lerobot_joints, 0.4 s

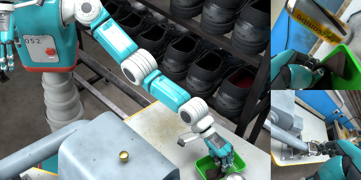R joints 139 10 -85 82 -86 97 -107, 345 34 1107, 0 0 -100, 100 0 0, 63, tips 10 -8 81, 14 69 82, 3 70 83, -8 70 80, -19 69 68. L joints 49 40 20 37 15 -33 -2, 425 514 802, 27 24 -93, -71 -61 -36, 0, tips 13 -31 80, 15 -39 83, 3 -36 82, -8 -33 81, -18 -33 72. Torso joints 279. Camera 868 286 1550, -69 0 -72, 0 100 1
{"right_j1.pos": 138.9, "right_j2.pos": 9.5, "right_j3.pos": -84.8, "right_j4.pos": 82.1, "right_j5.pos": -86.2, "right_j6.pos": 96.6, "right_j7.pos": -107.0, "right_grip.pos": 100, "right_thumb_x.pos": 9.8, "right_thumb_y.pos": -7.6, "right_thumb_z.pos": 81.3, "right_index_x.pos": 13.9, "right_index_y.pos": 69.4, "right_index_z.pos": 82.1, "right_middle_x.pos": 2.6, "right_middle_y.pos": 69.8, "right_middle_z.pos": 82.7, "right_ring_x.pos": -8.3, "right_ring_y.pos": 70.1, "right_ring_z.pos": 80.3, "right_little_x.pos": -18.6, "right_little_y.pos": 68.6, "right_little_z.pos": 67.6, "left_j1.pos": 49.3, "left_j2.pos": 39.9, "left_j3.pos": 19.9, "left_j4.pos": 36.7, "left_j5.pos": 14.6, "left_j6.pos": -32.7, "left_j7.pos": -2.4, "left_grip.pos": 0, "left_thumb_x.pos": 12.7, "left_thumb_y.pos": -30.9, "left_thumb_z.pos": 80.1, "left_index_x.pos": 15.4, "left_index_y.pos": -39.3, "left_index_z.pos": 82.9, "left_middle_x.pos": 3.2, "left_middle_y.pos": -35.9, "left_middle_z.pos": 82.1, "left_ring_x.pos": -8.1, "left_ring_y.pos": -32.6, "left_ring_z.pos": 80.5, "left_little_x.pos": -18.1, "left_little_y.pos": -33.5, "left_little_z.pos": 71.9, "t1.pos": 279.3}

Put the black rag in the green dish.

{"right_j1.pos": 138.9, "right_j2.pos": 9.5, "right_j3.pos": -84.8, "right_j4.pos": 82.1, "right_j5.pos": -86.2, "right_j6.pos": 96.6, "right_j7.pos": -107.0, "right_grip.pos": 100, "right_thumb_x.pos": 9.8, "right_thumb_y.pos": -7.6, "right_thumb_z.pos": 81.3, "right_index_x.pos": 13.9, "right_index_y.pos": 69.4, "right_index_z.pos": 82.1, "right_middle_x.pos": 2.6, "right_middle_y.pos": 69.8, "right_middle_z.pos": 82.7, "right_ring_x.pos": -8.3, "right_ring_y.pos": 70.0, "right_ring_z.pos": 80.3, "right_little_x.pos": -18.6, "right_little_y.pos": 68.6, "right_little_z.pos": 67.6, "left_j1.pos": 54.4, "left_j2.pos": 40.2, "left_j3.pos": 18.2, "left_j4.pos": 25.5, "left_j5.pos": 16.2, "left_j6.pos": -25.2, "left_j7.pos": -6.4, "left_grip.pos": 0, "left_thumb_x.pos": 12.3, "left_thumb_y.pos": -41.7, "left_thumb_z.pos": 74.9, "left_index_x.pos": 13.7, "left_index_y.pos": -28.7, "left_index_z.pos": 78.8, "left_middle_x.pos": 3.3, "left_middle_y.pos": -31.9, "left_middle_z.pos": 80.0, "left_ring_x.pos": -8.1, "left_ring_y.pos": -32.5, "left_ring_z.pos": 80.5, "left_little_x.pos": -18.0, "left_little_y.pos": -33.4, "left_little_z.pos": 71.9, "t1.pos": 279.3}
